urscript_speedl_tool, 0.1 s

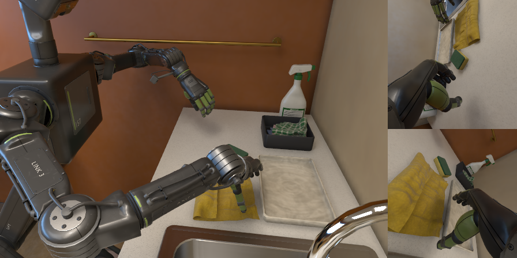R 139 498 611, 34 93 11, 22 -19 96, 96, tips 15 -12 123, 21 106 124, 4 106 125, -13 106 122, -28 105 102. L 27 441 1007, 33 92 20, -52 0 86, 42, tips 15 -19 124, 21 -75 125, 4 -76 126, -13 -76 122, -28 -77 109. Base. Camera 1483, 0 46 89, 100 0 0

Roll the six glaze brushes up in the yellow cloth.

speedl(in_tool([0.000, 0.047, 0.013, 0.01, 0.02, -0.07]), a=5) # right
rq_move(1) # right
set_thumb([0.000, 0.000, 0.000]) # right
set_index([0.000, 0.000, 0.000]) # right
set_middle([0.000, 0.000, 0.000]) # right
set_ring([0.000, 0.000, 0.000]) # right
set_little([0.000, 0.000, 0.000]) # right
speedl(in_tool([0.000, 0.000, 0.000, 0.00, 0.00, 0.00]), a=5) # left
rq_move(145) # left
set_thumb([0.000, 0.000, 0.000]) # left
set_index([0.000, 0.000, 0.000]) # left
set_middle([0.000, 0.000, 0.000]) # left
set_ring([0.000, 0.000, 0.000]) # left
set_little([0.000, 0.000, 0.000]) # left
set_base([0.004, 0.021, -0.12])
